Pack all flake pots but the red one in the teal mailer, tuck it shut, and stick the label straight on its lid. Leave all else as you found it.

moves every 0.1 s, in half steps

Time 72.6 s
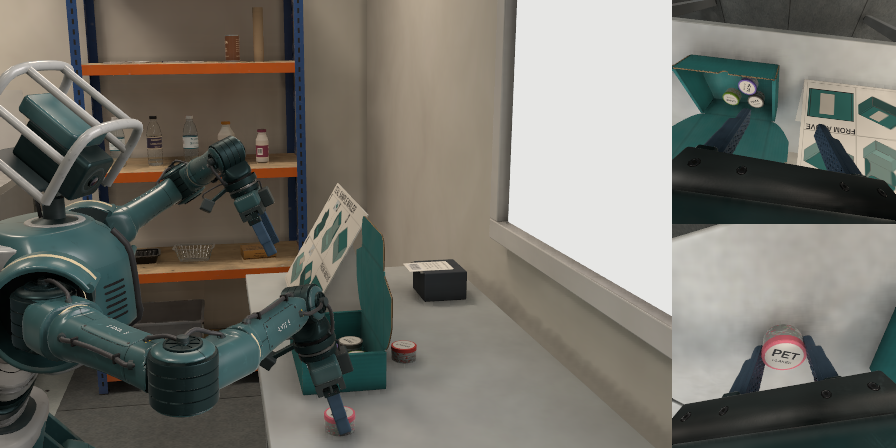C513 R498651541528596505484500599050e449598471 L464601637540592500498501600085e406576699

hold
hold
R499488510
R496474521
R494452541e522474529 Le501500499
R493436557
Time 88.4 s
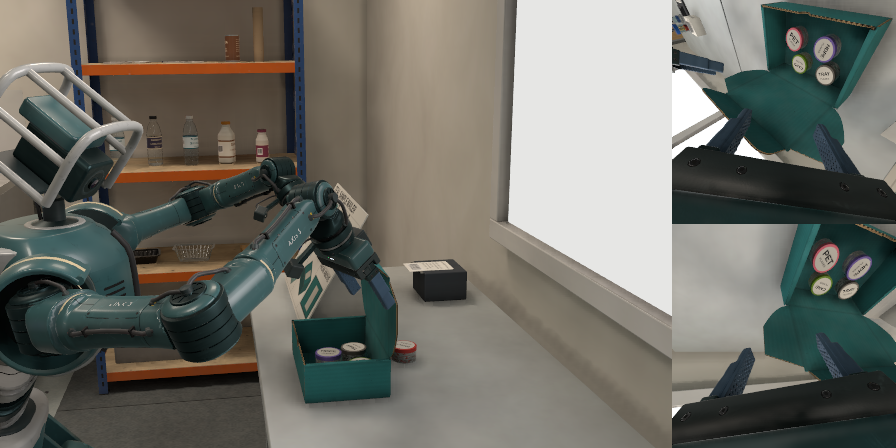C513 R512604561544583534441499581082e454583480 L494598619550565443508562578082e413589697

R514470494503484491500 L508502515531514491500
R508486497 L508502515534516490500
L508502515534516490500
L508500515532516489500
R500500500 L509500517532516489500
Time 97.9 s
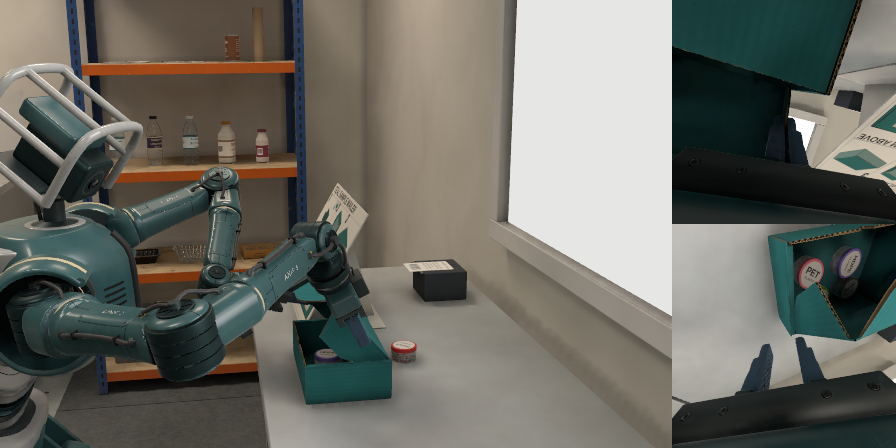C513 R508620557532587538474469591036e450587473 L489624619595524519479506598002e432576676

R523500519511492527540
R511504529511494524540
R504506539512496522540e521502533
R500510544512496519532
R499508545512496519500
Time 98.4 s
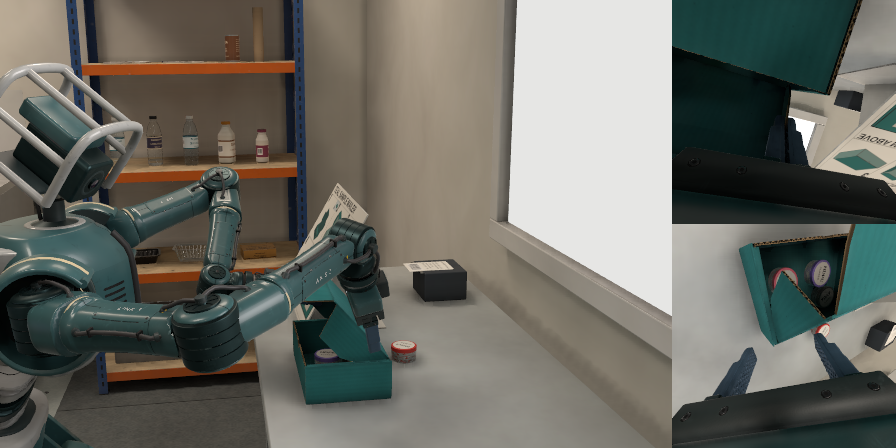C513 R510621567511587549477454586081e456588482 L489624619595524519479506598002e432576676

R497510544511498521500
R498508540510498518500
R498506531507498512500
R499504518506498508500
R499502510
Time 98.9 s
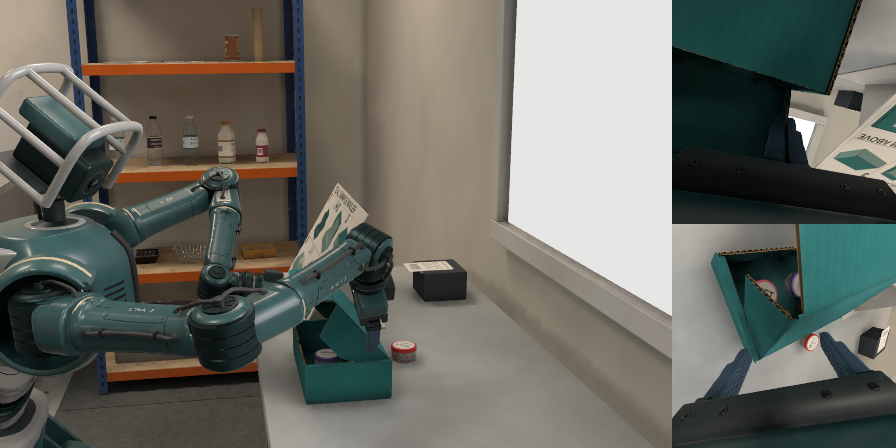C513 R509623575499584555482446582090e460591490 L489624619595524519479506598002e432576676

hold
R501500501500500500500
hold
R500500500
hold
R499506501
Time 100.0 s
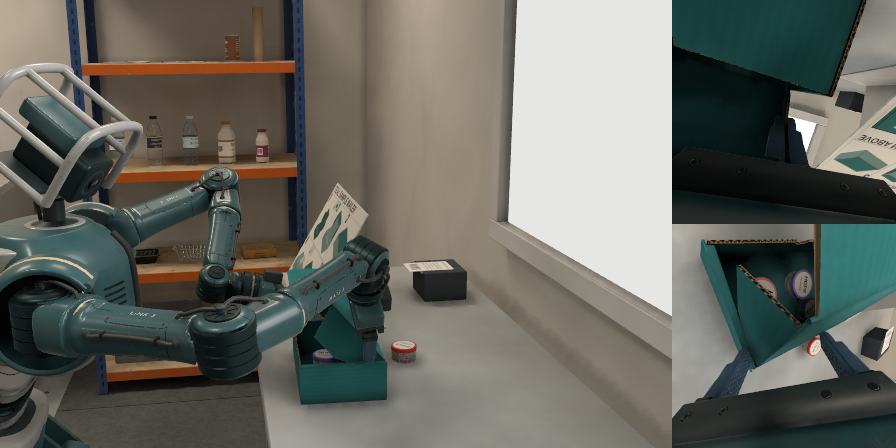C513 R508628577500583556483445582090e460594490 L488624619595524518480507598002e431576676

R496522510
R495520509
hold
hold
L503504503502498504524
hold
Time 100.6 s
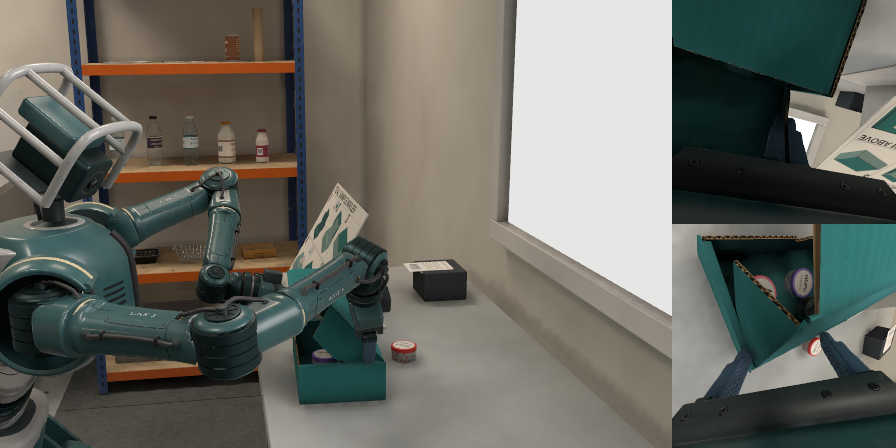C513 R508629578501583555484446582090e460594490 L488624619595524518480507598003e431576676

hold
hold
hold
hold
L494500500500500503500
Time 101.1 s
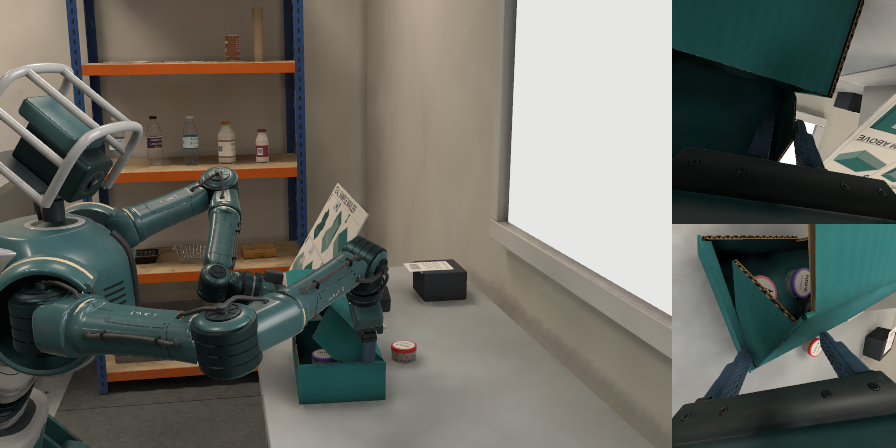C513 R508629578501584555484446583090e460594491 L488625619595525519479505598026e431576676

L483500498500500506500
L467498497499500510500
L450496494498500517500
L445494503497502524500
L451490517498504528500
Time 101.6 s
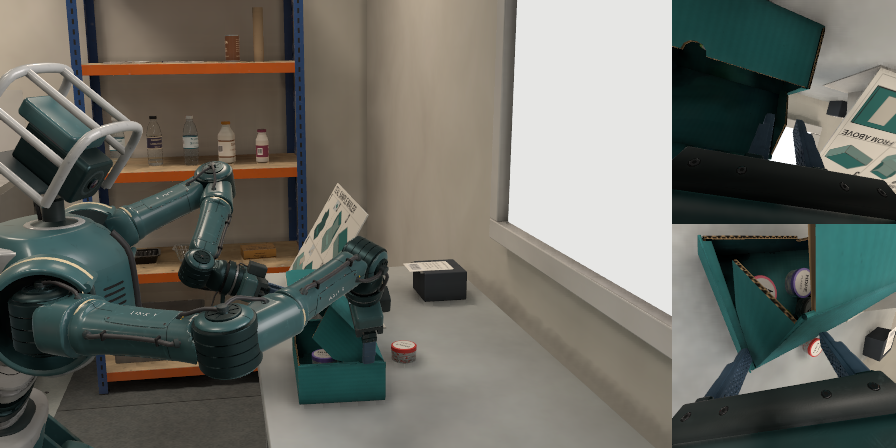C513 R508629578500584555484446583090e460594491 L477623619590539517480504598026e428573678

L464484529498508531500
L476476538498512534500
L484462534497512535474
L489444523494510536500
L495426509491508536500
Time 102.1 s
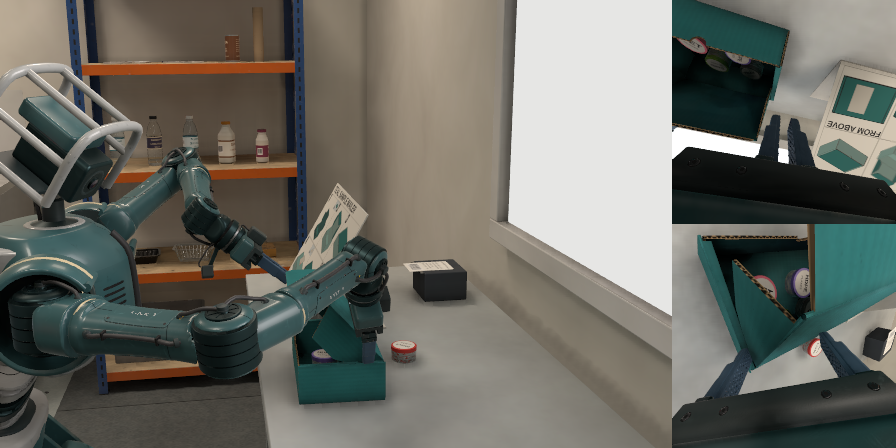C513 R508629578500584555483446583090e460594491 L471613627575566508488502599007e408566693

L496414502488508536500
L498416490488508536500
L502426477488506533500
L508448453488506527500e526464461
L516476427489506523500e545464446
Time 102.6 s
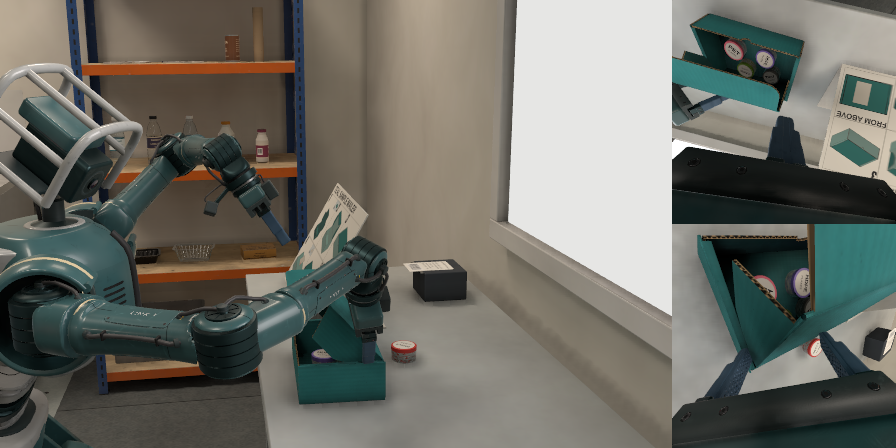C513 R508629578501584555483446583090e460594491 L472594622555584496492509599000e406558690

L524496407491506519500e560470433
L526508396491504513500
L528512394490502510500
L527510399492504512500
L523508414493504510500
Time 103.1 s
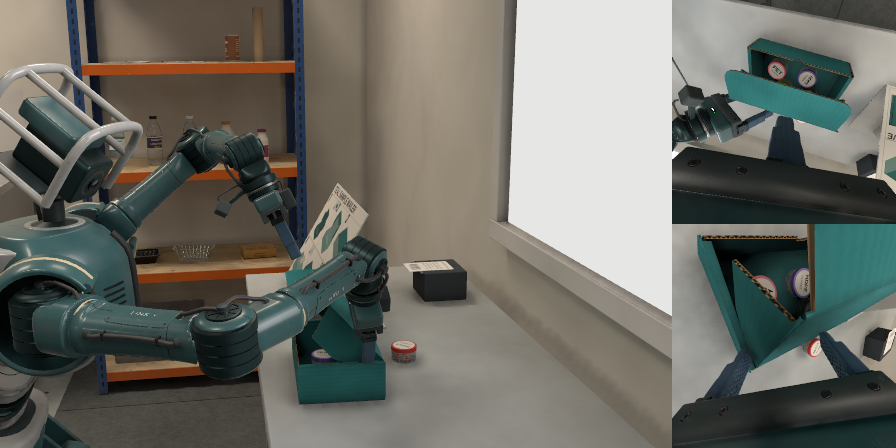C513 R508629578500584555483446583090e460594491 L478595593541590487495517598000e422553670

L516506439493502507500
L510504466
L507502487
hold
hold
hold
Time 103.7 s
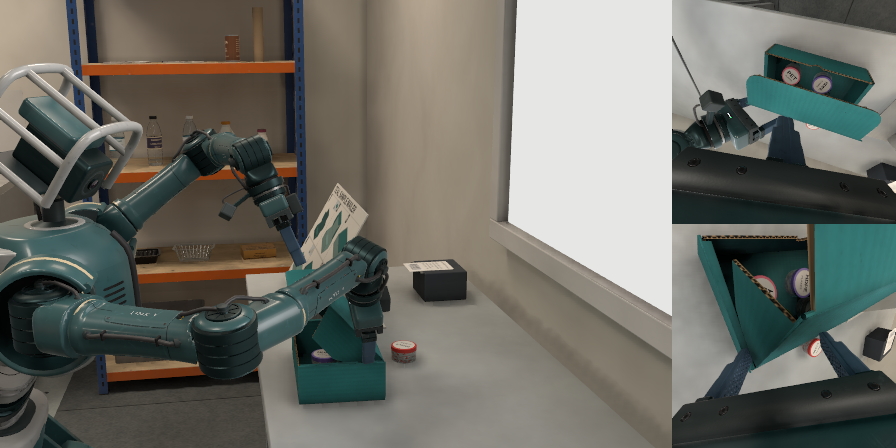C513 R508629578500584555483446583090e460594491 L480596586539591484495519598000e427553663

L500502500
hold
L497508503500502500500e496496504
L493516502
L486530503500502500500
L482542505499504501500
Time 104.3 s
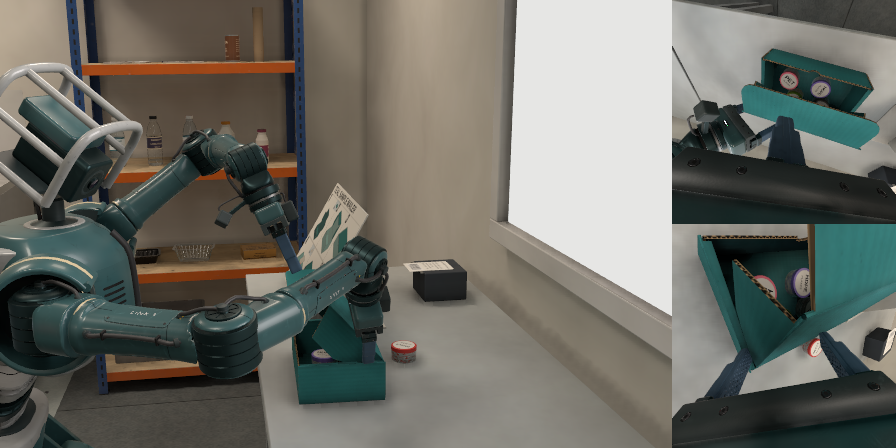C513 R508629578500584555483446583090e460594491 L478601586539590484496519598000e426553665

L482546505499504501500
L486546503500504500500
L492546503
L500544503
L511542502
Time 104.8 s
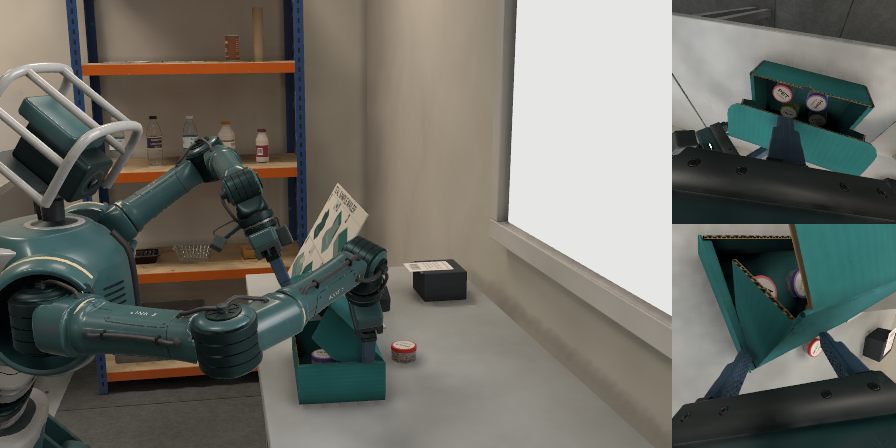C513 R508629578500584554483446583090e460594491 L475612587539590483498520598000e428558668

L520540502
R497518506500500503500 L526536502e511512494
R497520506499500501500 L527530503
R496522507493500502500 L520526502
R497524509487500502500 L510524501
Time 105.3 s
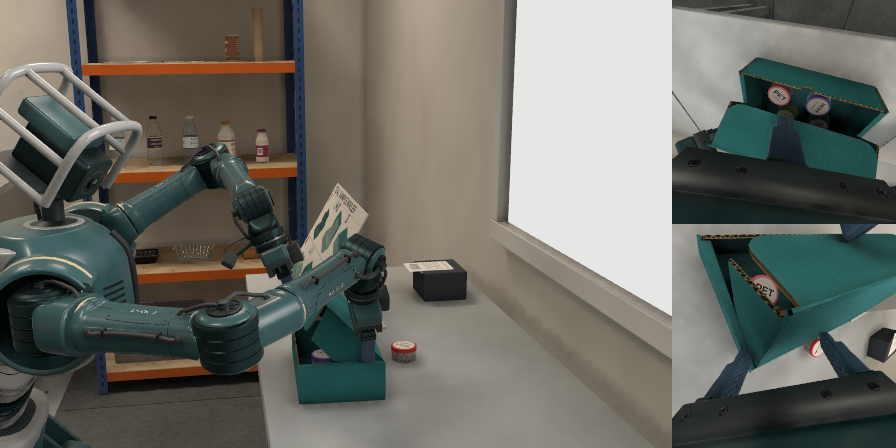C513 R508629578501586552483449584090e461593492 L480619588539591483498519598000e430561667

R497526509483500501500 L503524500
R496528510482500499500e509486528 L497526500
R496528510482500499500e506484525 L496526499
R496528510482500499500 L496526499
R497528509483500501500 L496526499
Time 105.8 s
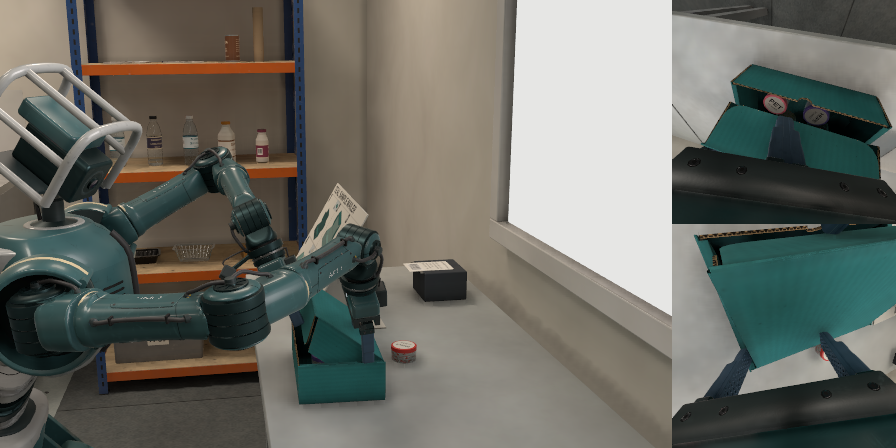C513 R508631579505594534484467593091e463588499 L478626588539591483498519598000e431563667

R497528509483500501500 L497524500
R497528509484500499500 L500518500
R496530507486502500500 L500514500
R497528506486502500500 L500510500
R497528506487500502500 L501506501
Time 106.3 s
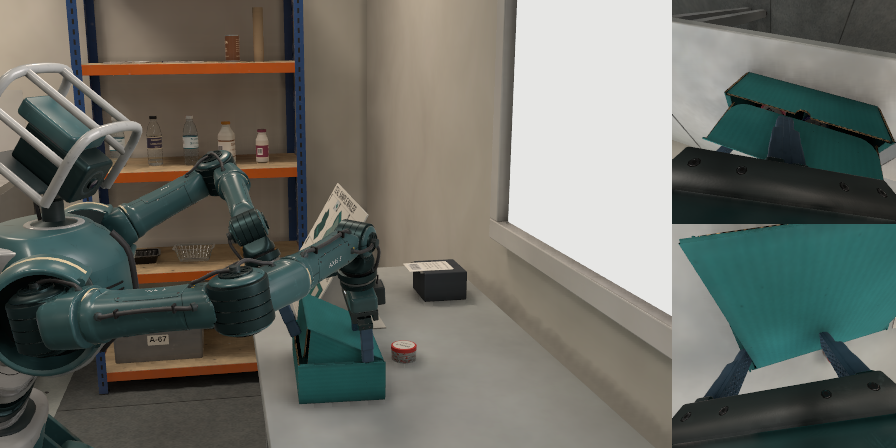C513 R508633580507597522484479596090e464585505 L477631587539591483498519598000e432565667

R496526504490500502500 L503504500
R497526503 L504504501500500500500
hold
L504500501
hold
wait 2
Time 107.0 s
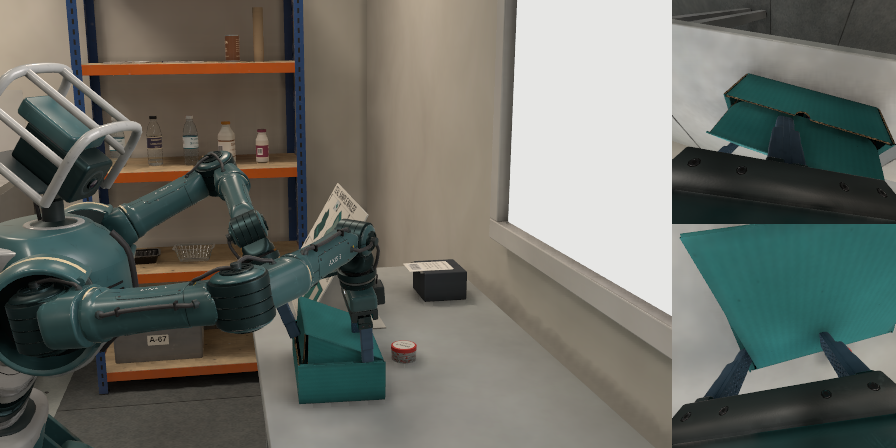C513 R508633580507598520484482597090e464585506 L477631587538591483498519598000e433565667

L497494500
L490488502
L485470508
L481456515
L491444524e471474522
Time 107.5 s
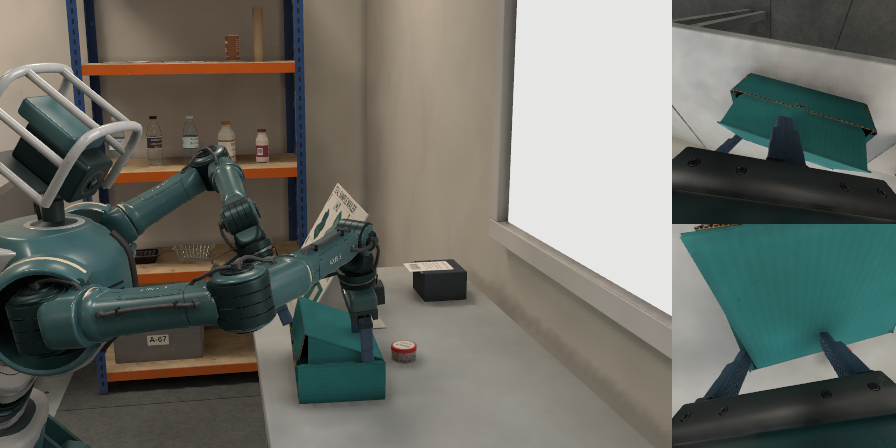C513 R508633580507598519484482597090e464585507 L473624589539591483498519598000e430563670

L508442529
L529452527
L547472520
L551498513
L546522507
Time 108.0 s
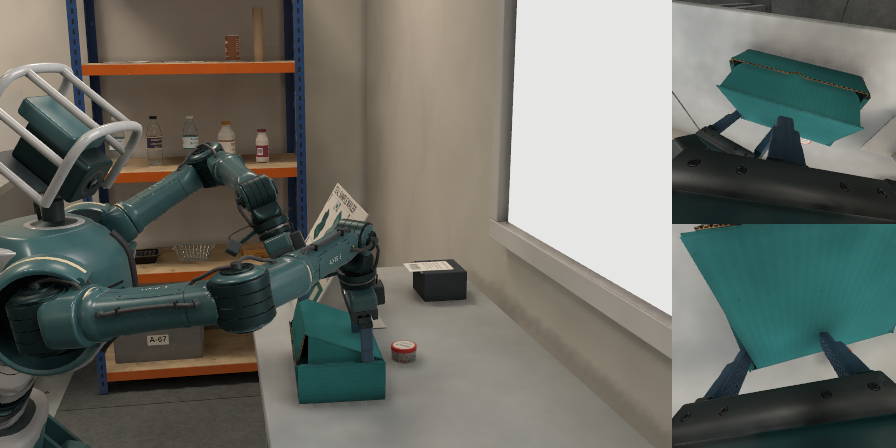C513 R508633580507598519484482597090e464584507 L482616595538591483498519598000e427561673

L527542503
L508554500
L496556499
L492556500e506512500
R497522503500500503500 L494550500
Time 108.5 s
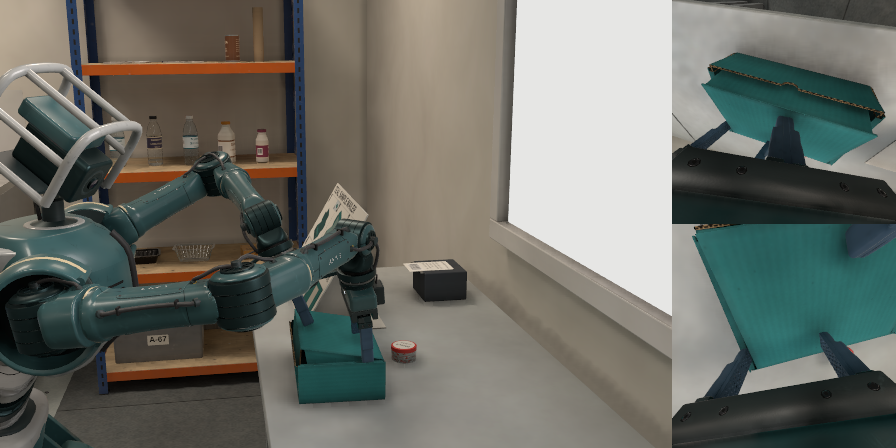C513 R508633580507598518484484597090e464584507 L483629595539591483498519598000e430566672

L494542500
R497520503 L496536502
L497528500
L497520500
L497514500
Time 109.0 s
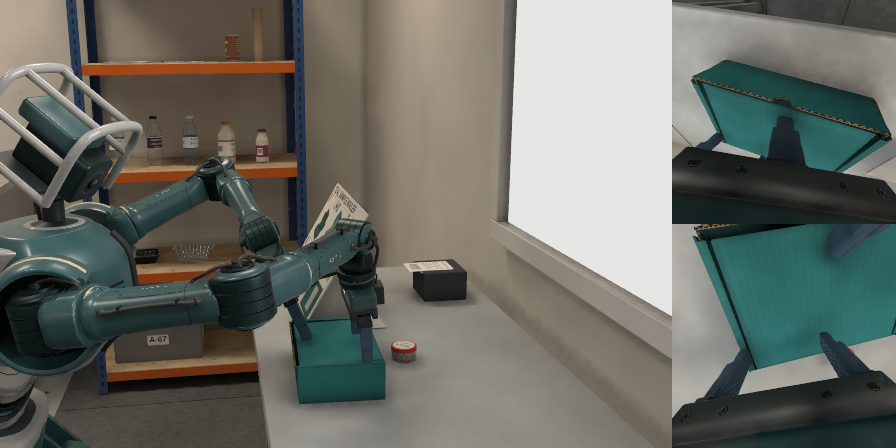C513 R508634580507598516484485597090e464584508 L482635595540590483498520598000e431569672

L497512500
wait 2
L497506497
L496498496
L491490483
L485486467
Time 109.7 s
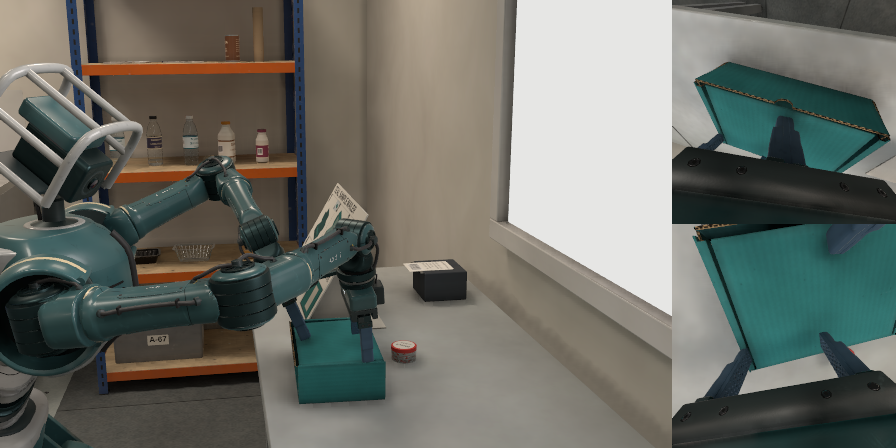C513 R508634580507598516484485598090e464584508 L481635594539591483498519598000e431568671

L480488451
L474496440
L472502436
L472506436
L479514447e515492451
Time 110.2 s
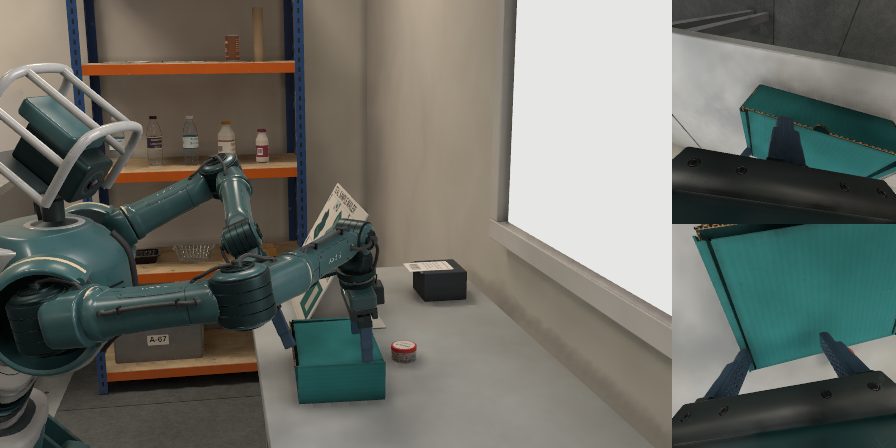C513 R508634580507598517484485597090e464584508 L474634578539591483498519598000e436566660

L488524464
L502530480
L511530494
L518520501
L520510502
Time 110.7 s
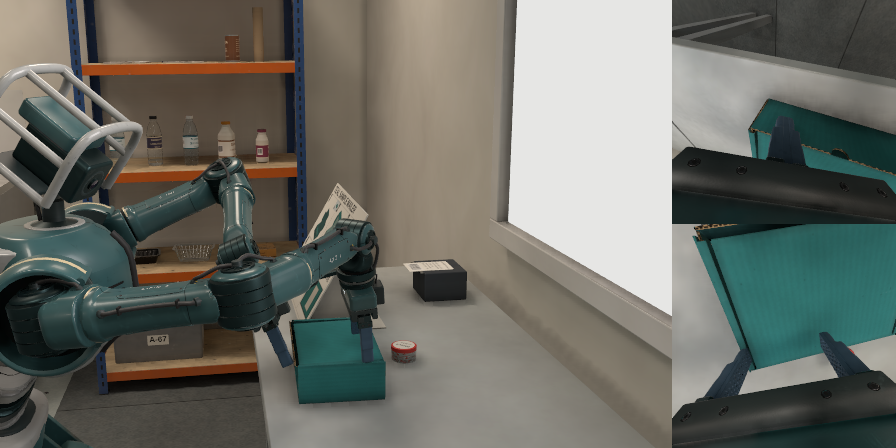C513 R508634580507598516484485597090e464584508 L474640573539591483498519598000e439568654

L520504502
L517502502
L514500502
L511500502
L506500503
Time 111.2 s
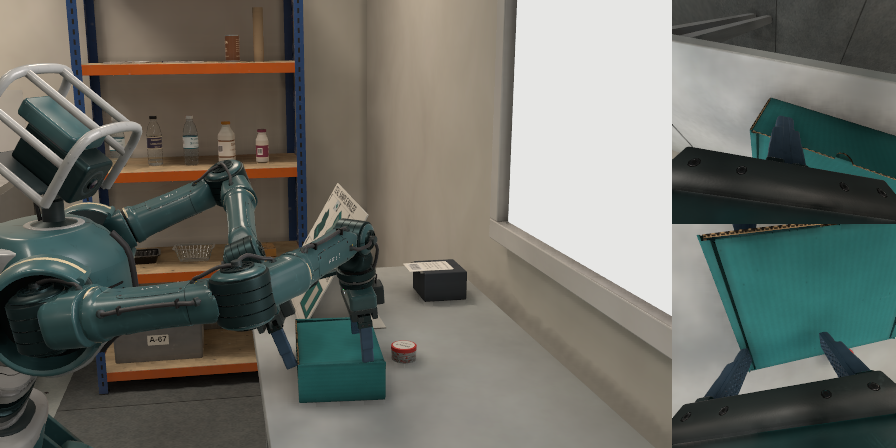C513 R508633581508598517483485597090e464584508 L476640573538591483499519598000e440569654

L501498501
L493492499
L486484498
L487472499
L494464500
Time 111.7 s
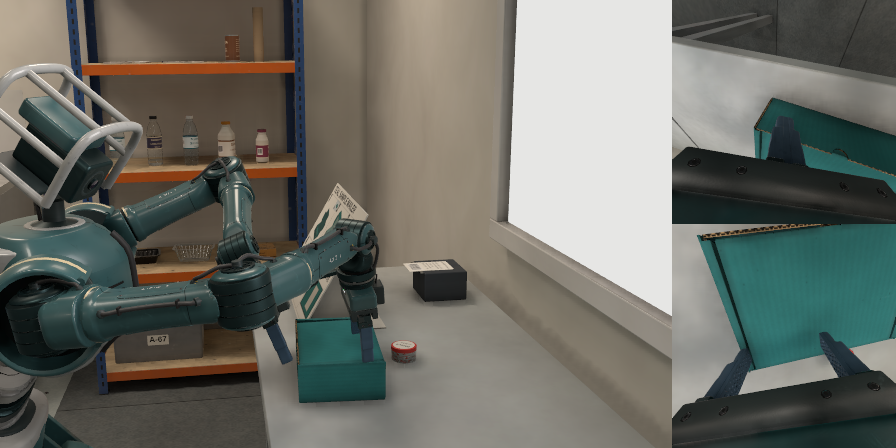C513 R508633581507598517483485597090e464584508 L473637573539591483498519598000e439566654

L499468501
L500476500
hold
L501498499
hold
hold
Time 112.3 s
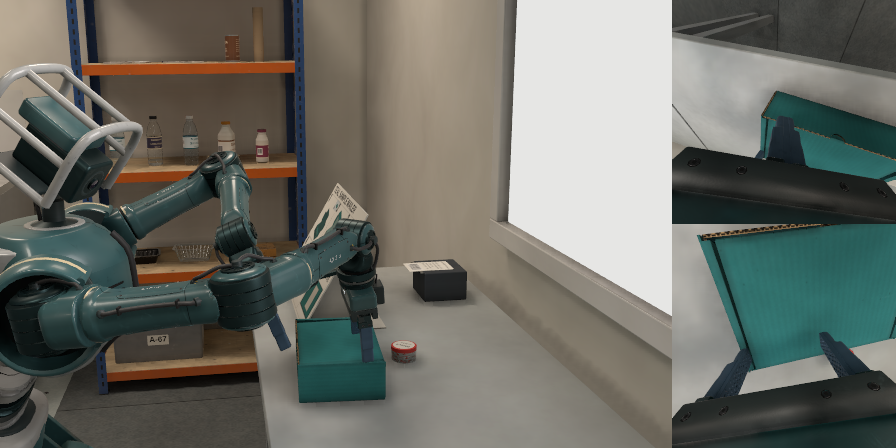C513 R508633581507598517483485597090e464584508 L473631573539591483498519598000e437564655

R499510499 L501492501
R498498496 L503484506499500501500
R498478490506504503500 L503474520494502503500
R501458482510508501460 L504472537489504506500
R502452474516514501500 L505474556482504510500
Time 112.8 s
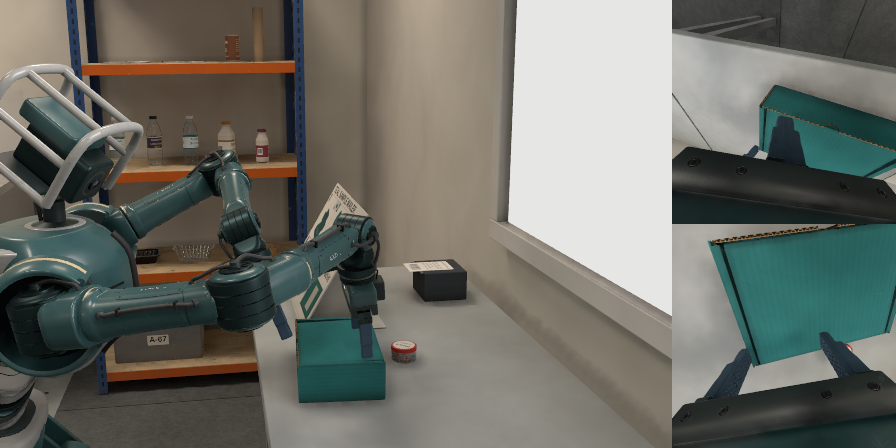C513 R508629578507598520486481597090e463583505 L474627577536591479499523597000e435564662

R505460469520520502500 L507482572479506513500
R506470464524524503500e483498440 L508486582478506515500e455538595
R506476462527526503500 L508484585476506516500e450540588
R506478459526526502500 L508484585476506516500
R506482459526526502500 L507484583476506516500
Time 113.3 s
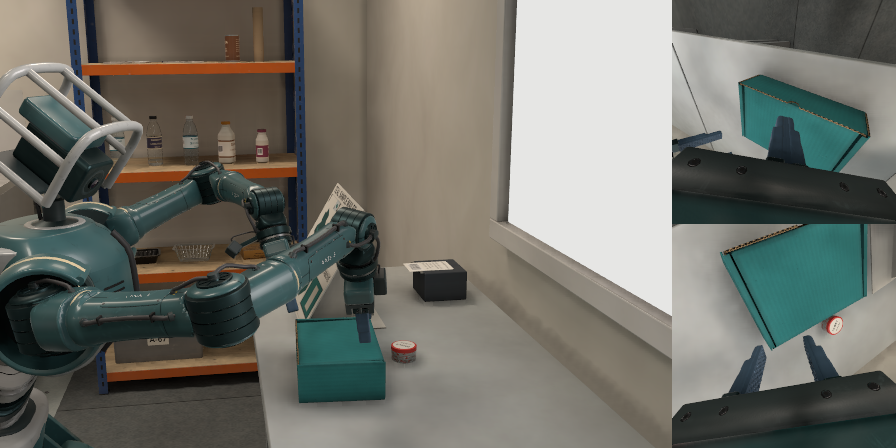C513 R509621569511592539508461592050e458583489 L476621598522588458500543590000e423575686

R506484459527526503500 L507486580478506515500
R506484456527526503500 L507486575479506513500
R506484456526526502500 L506490555485506510500
R506486456526526502500 L504492537489504506500
R506486453527526503500 L502496518
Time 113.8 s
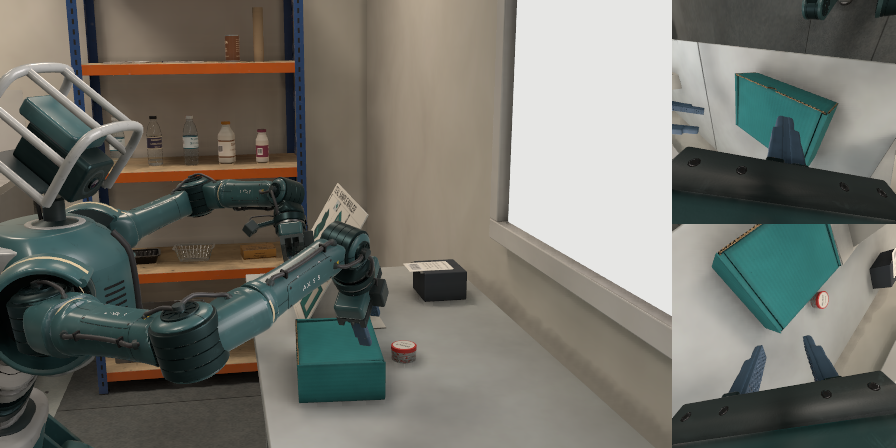C513 R511616557521580556529440575050e450588472 L477618615511581442499558581000e414584696

R504490455527526503500 L500498506499500501500
R506490453526526502500
R506490453526526502500
R506488453526526502500 L500502500
R504492452526526502500
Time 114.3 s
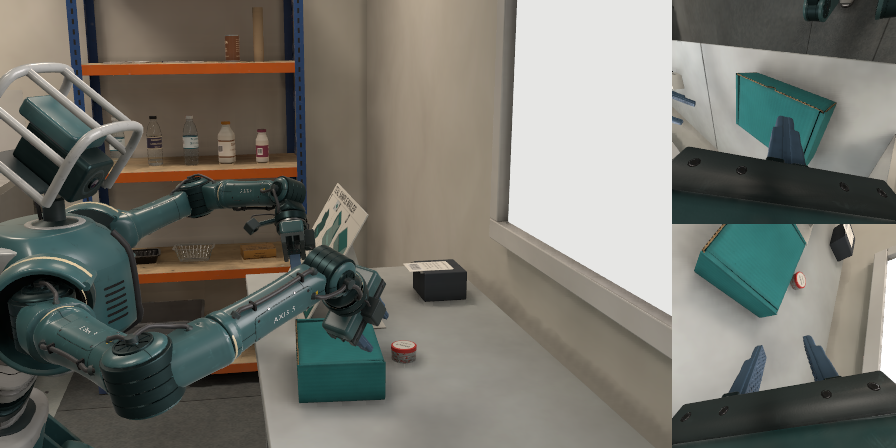C513 R512613545534566567547426549050e438593460 L477618616510581442498559581000e413584696

R504492452526526502500
R506492450527526503500
R506492450527526503500
R506492450526526502500
R506492450526526502500
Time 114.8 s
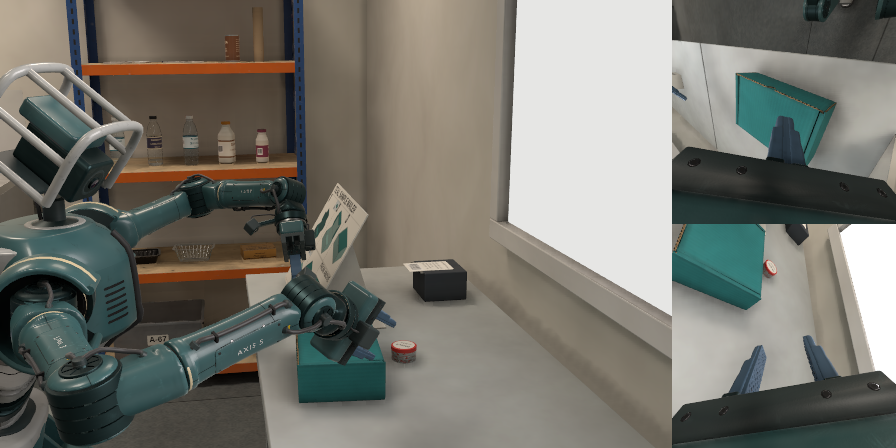C513 R514611533548552571556420520050e425596451 L477618616510581442498559581000e413584696

R506494450526526502500
R504494449526526502500
R504494449526526502500
R504494452526524502500
R504498455523522502500
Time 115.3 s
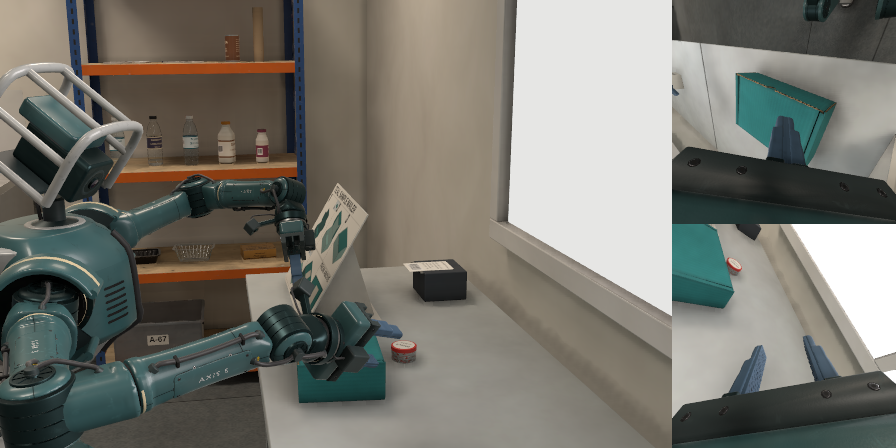C513 R515609520564536568559420487050e413597446 L477618616510581442498559581000e413584696

R503498465517518502500
R502500477511512502500
R501498490506506500500
hold
hold
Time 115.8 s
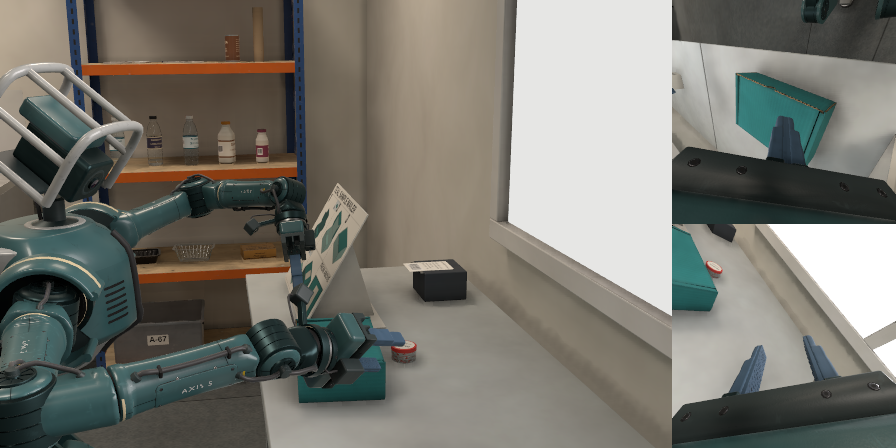C513 R515609513572529563557423470050e409596444 L477618616510581442498559581000e413584696

hold
B501501503
B505504512
B510508526
B516513540
B520517551
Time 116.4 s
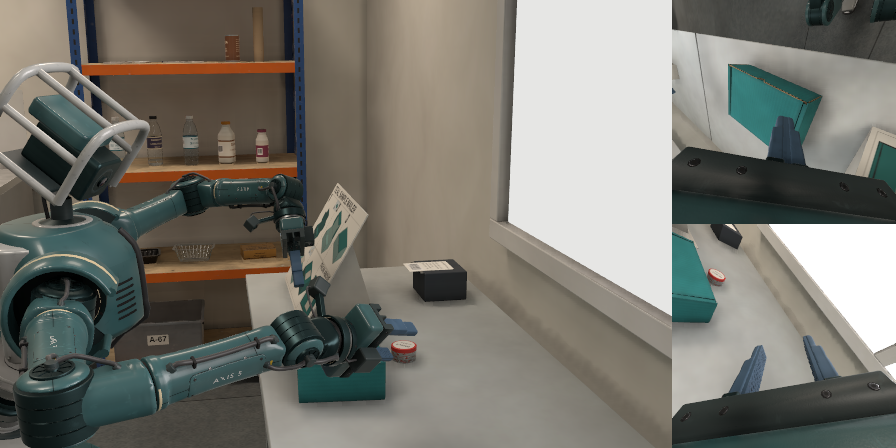C513 R522609527567529568559423475050e421596451 L477618627514581443493558581000e408584702

B524521560
B527524568
R500500500 B529526574
B529527576
B529527576
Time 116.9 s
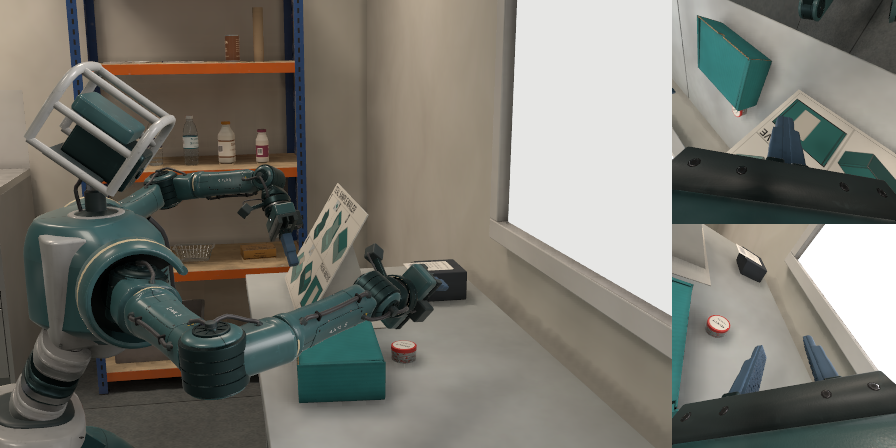C513 R541609583548529583563423490050e461596484 L472618669528581448473559576000e386584724

B527525573
B526523569
B523521561
B520518551
B515513539
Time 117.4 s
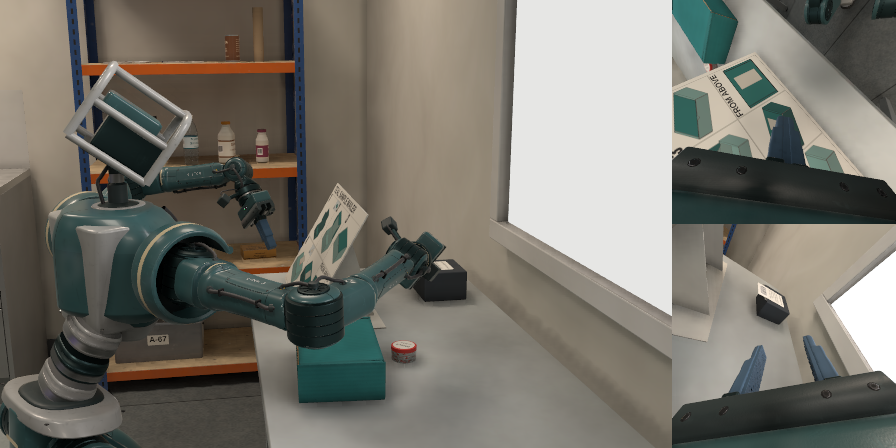C513 R543609639527529592564423506050e490596524 L456618705540581456455559567000e359584739

R500500497 B511509527
B505504513
hold
hold
hold
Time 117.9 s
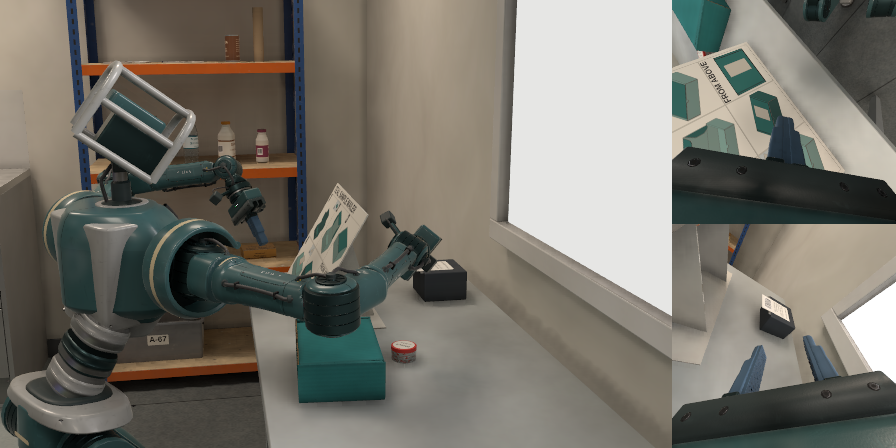C513 R542609650522529593564423509050e495596533 L452618712542581458452559565000e354584741

hold
hold
hold
R503508514
R507518531
R510534556
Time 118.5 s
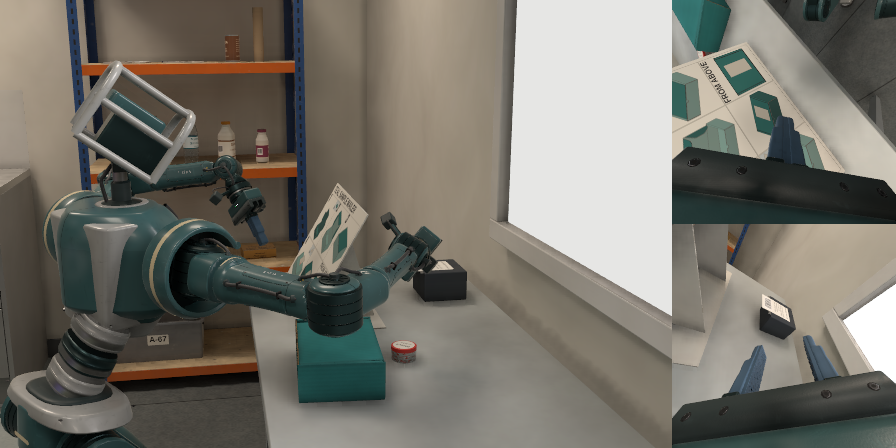C513 R543611653522529593563423509050e497597535 L452618712542581458452559565000e354584741

R515544575
R514550590
R513550594
R510550597
R507546597e531512590
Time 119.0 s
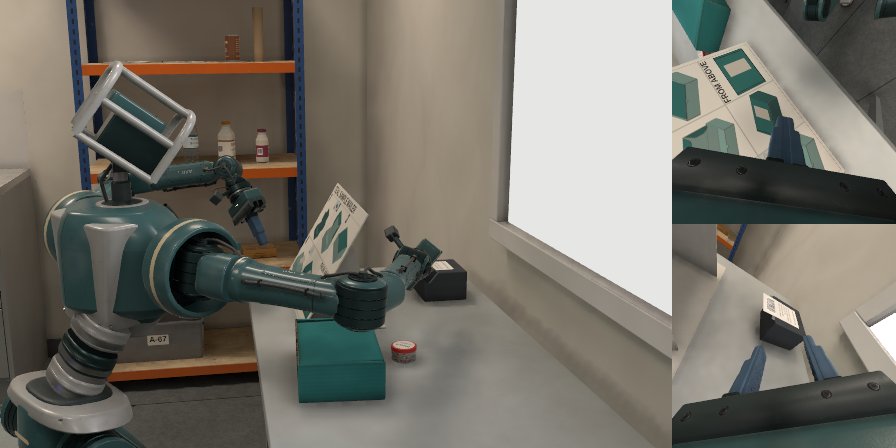C513 R546623677522529593563423509050e507602555 L452618712542581459452559565000e354584741

R503540596500500500500e525506590
R500532591e518506586
R499524568e511502565
R499514545
R501504523
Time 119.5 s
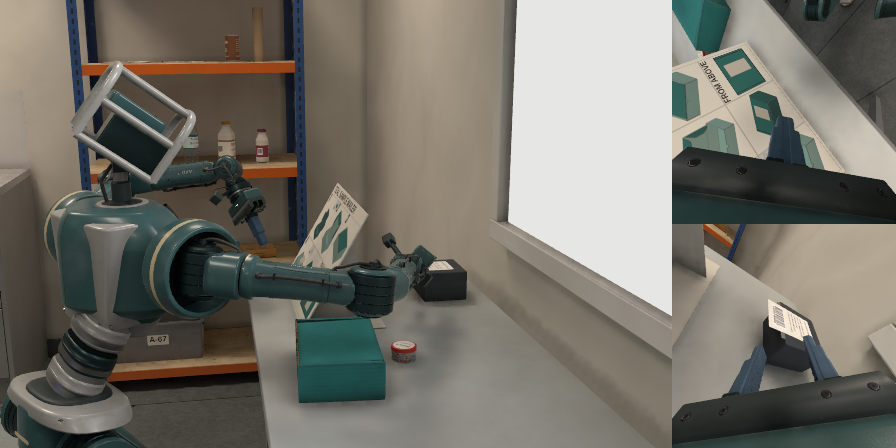C513 R546631697522529593563423509050e512604575 L452618712542581459452559565000e354584741

R500502506
hold
hold
hold
hold
R499504510
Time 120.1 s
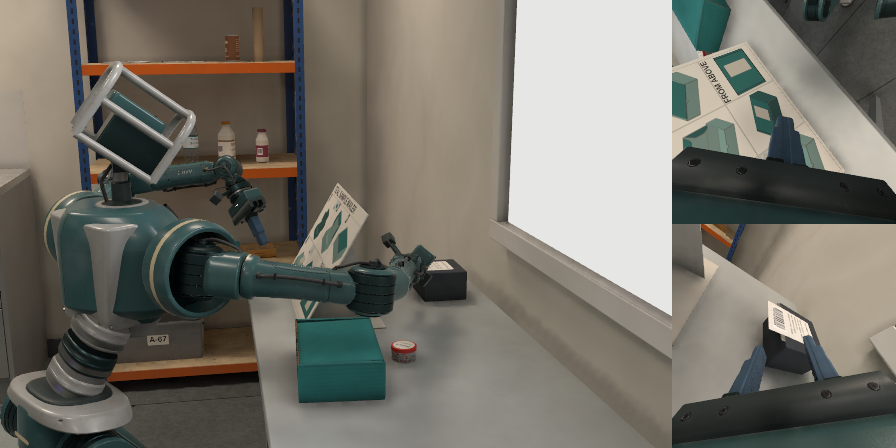C513 R546632698522529593563423509050e512604576 L452618712542581458452559565000e354584741

R496506521
R496510537
R494512547
R493512551
R494508550
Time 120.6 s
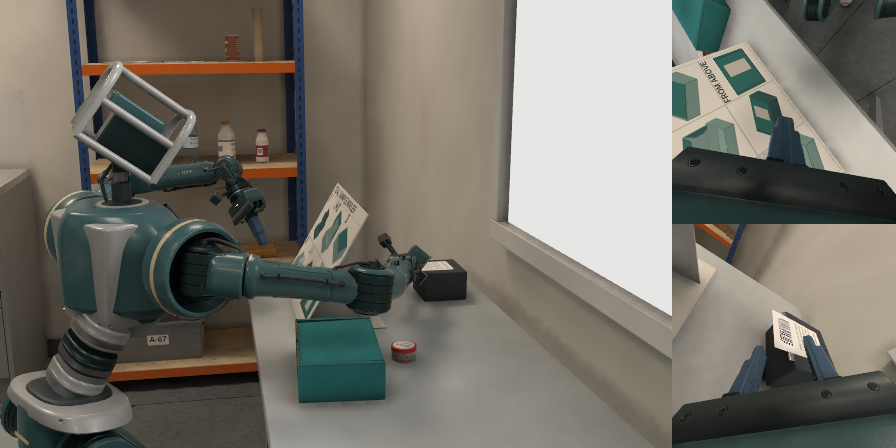C513 R544634708521529593563423510050e512607585 L452618712542581458452559565000e354584741

R494504547
R494502544
R496500537
R497496530501500501460e497494533
R501494520501500501460e498490523
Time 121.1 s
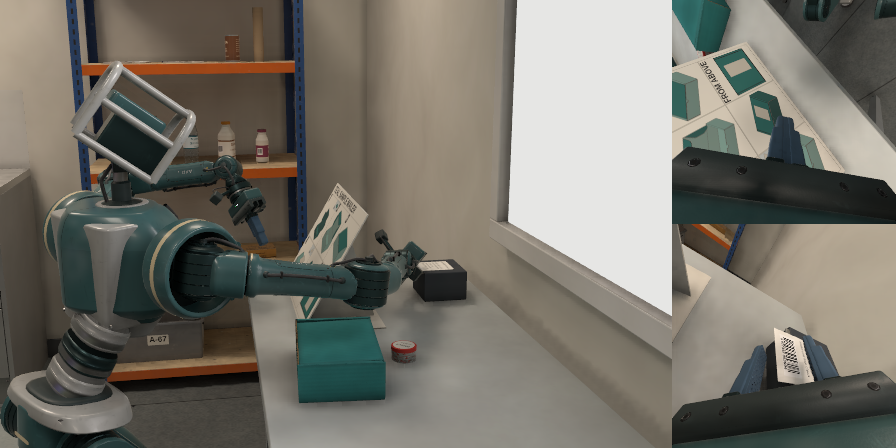C513 R542634719521529593564423509045e510608596 L452618712542581458452559565000e354584741

R502492510500500500460e499492510
R504492504500500500460e500494506
R503492503
R507490501500502500500
R511496502
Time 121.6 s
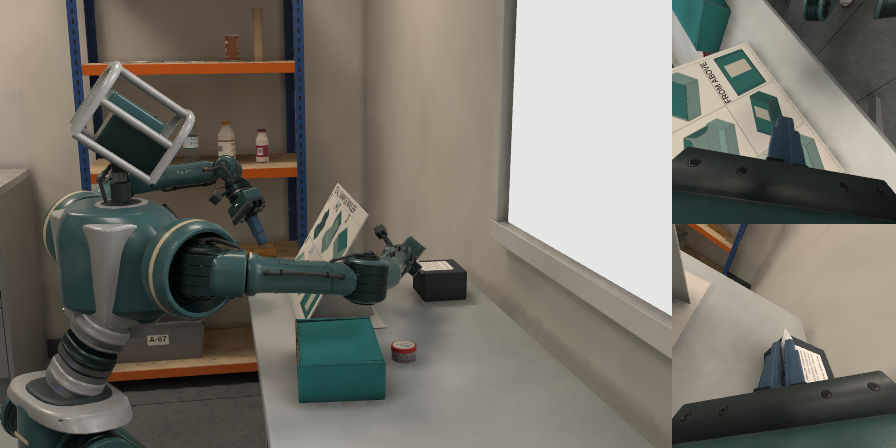C513 R542631720521528594564423509002e510606597 L452618712542581459452559565000e354584741

R513502501
R506512500
hold
hold
hold
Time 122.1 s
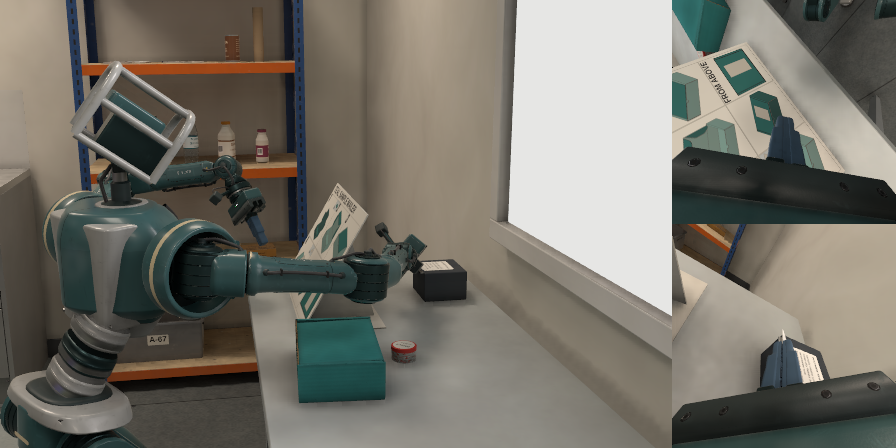C513 R543630720521529593563423509000e510605597 L452618712542581458452559565000e354584741

R508504500
R510494501
R516478501
R523460502
R519450504
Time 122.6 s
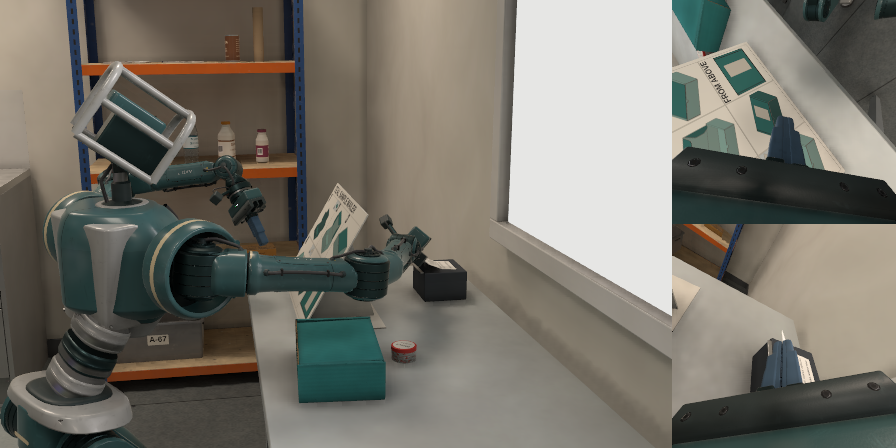C513 R546625720522529593564424509000e511604598 L452618712542581458452559565000e354584741

R520446502
R523442499
R525442494
R522452471
R518466446e510486452
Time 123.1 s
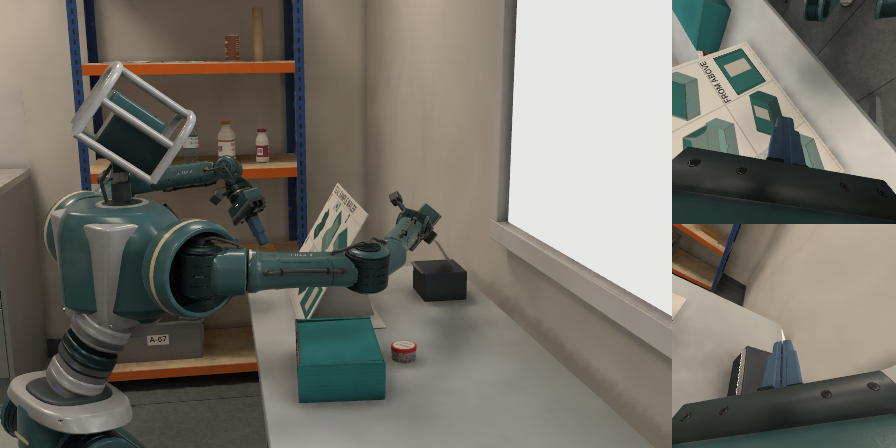C513 R551612718522529593564424509000e511600597 L452618712542581458452559565000e354584741

R516480419e512486423
R510490402
R504496391
R499494390
R494496390
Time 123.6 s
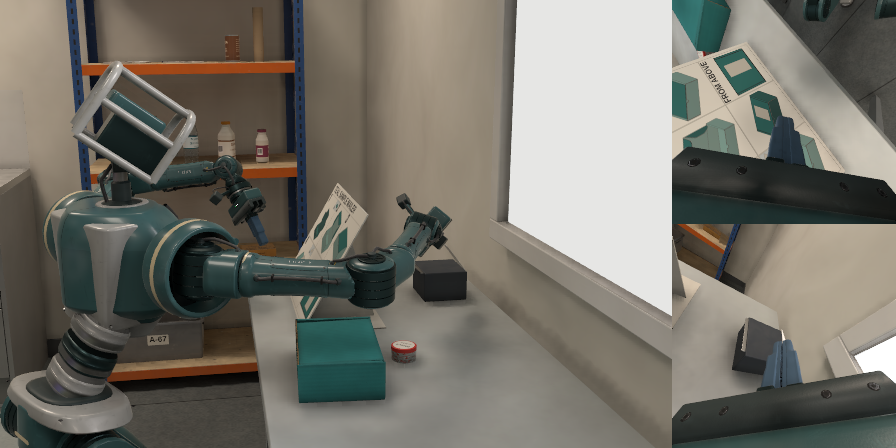C513 R554608693522529593564424509000e512599573 L452618712542581458452559565000e354584741

R489498391
R482498393500498500500
R475498392
R468498396
R463498396
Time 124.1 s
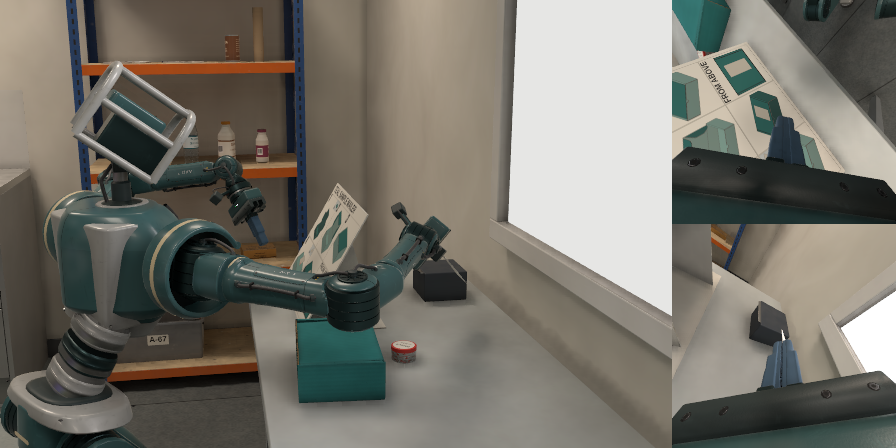C513 R548607661522529593564424509000e503599545 L452618712542581458452559565000e354584741

R457500405
R455500414
R461502436
R475500460
R488502481499498499500
